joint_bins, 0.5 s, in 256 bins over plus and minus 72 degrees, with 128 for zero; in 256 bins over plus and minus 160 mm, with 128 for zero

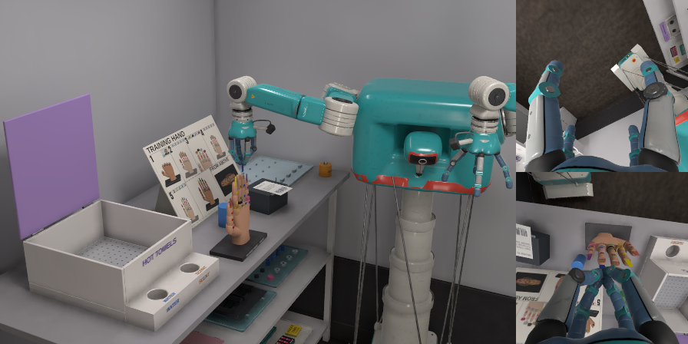R joints 102 4 97 119 79 98 125, 313 -498 268, 1 0 -100, 67 -75 0, 0, tips 0 -6 122, 7 0 123, 0 7 123, -5 0 122. L joints 103 46 -71 82 -73 101 -30, 488 148 348, 0 0 -100, 0 -100 0, 126, tips 0 73 123, 73 0 123, 0 -73 123, -73 0 123. Torso joints 457. Base. Camera 2011 64 921, -89 -27 -36, -29 96 0

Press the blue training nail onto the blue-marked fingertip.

113 127 114 128 135 144 125 0 128 128 128 128 128 128 128 128 128 128 128 128 128 128 128 128 128 128 128 255 128 128 128 128 128 128 128 128 128 128 128 128 127 128 128 128
